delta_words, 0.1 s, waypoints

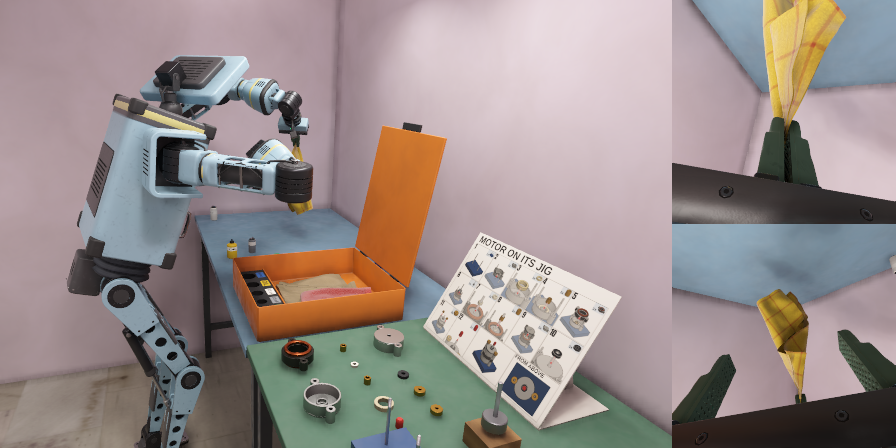R -197 323 1642, 13 53 84, -99 1 14, 100. L -149 224 1906, 7 76 65, -99 -1 12, 3. Base. Camera 642, 1 28 96, 100 -5 0

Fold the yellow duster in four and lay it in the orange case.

R right 0 L right 2 down 1 away 2 tipaway 2 close 3 B500499500
